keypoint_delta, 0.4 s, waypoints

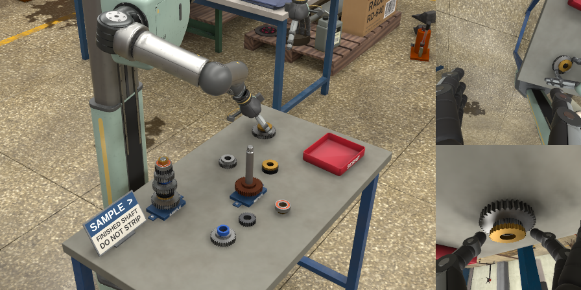R 174 1193 1907, 51 84 19, -33 -1 94, 68, tips 0 -44 145, 23 102 130, 0 42 147, -23 101 131. L 300 943 2132, 0 100 0, -43 0 -91, 126, tips 0 76 145, 23 -74 147, 0 -74 147, -23 -74 147. Base. Camera 2048, 0 56 83, 100 0 0

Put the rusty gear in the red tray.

R498461490508501481491501521t500488500i500500501m500513500r500502498 L499500499502500501502500501 B500500500
